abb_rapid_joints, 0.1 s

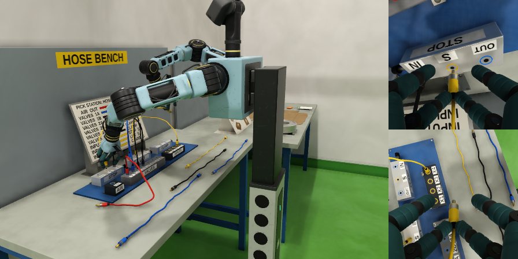R joints 114 8 -111 88 114 -105 -92, 411 -76 314, -13 -49 -86, -97 26 0, 40, tips 19 -28 131, 19 29 131, -19 10 132, -19 -9 132. L joints 74 51 -100 94 63 -45 -56, 566 217 99, 42 -16 -89, 35 94 -1, 40, tips 19 28 131, 19 -28 131, -19 -9 132, -19 9 132. Torso joints 834. Base. Camera -346 1206 574, 42 -87 -25, -90 -43 -2
T_ROB_R: MoveAbsJ [113.9,7.6,-110.7,88.5,114.0,-104.9,-91.8], vmax, fine, tool0;
T_ROB_R: g_MoveTo 40.4;
T_ROB_R: Set_thumb [18.6,-28.1,130.8];
T_ROB_R: Set_index [18.6,28.6,131.1];
T_ROB_R: Set_middle [-18.6,9.6,131.6];
T_ROB_R: Set_ring [-18.6,-8.8,131.5];
T_ROB_L: MoveAbsJ [74.1,51.3,-99.8,93.8,62.8,-45.2,-56.2], vmax, fine, tool0;
T_ROB_L: g_MoveTo 40.2;
T_ROB_L: Set_thumb [18.6,28.2,131.1];
T_ROB_L: Set_index [18.6,-28.2,131.4];
T_ROB_L: Set_middle [-18.6,-9.0,132.0];
T_ROB_L: Set_ring [-18.6,9.3,131.9];
Set_torso [833.7];
Set_base [0.0,0.0,0.0];

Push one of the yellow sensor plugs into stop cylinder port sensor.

T_ROB_R: MoveAbsJ [113.9,7.7,-110.7,88.6,113.9,-104.7,-91.9], vmax, fine, tool0;
T_ROB_R: g_MoveTo 40.3;
T_ROB_R: Set_thumb [18.6,-28.1,131.3];
T_ROB_R: Set_index [18.6,28.2,131.1];
T_ROB_R: Set_middle [-18.6,-6.4,124.1];
T_ROB_R: Set_ring [-18.6,7.0,124.0];
T_ROB_L: MoveAbsJ [73.9,51.4,-99.8,93.8,62.1,-45.0,-55.6], vmax, fine, tool0;
T_ROB_L: g_MoveTo 40.6;
T_ROB_L: Set_thumb [18.6,28.7,131.7];
T_ROB_L: Set_index [18.6,-27.9,131.3];
T_ROB_L: Set_middle [-18.6,7.4,124.4];
T_ROB_L: Set_ring [-18.6,-7.4,123.9];
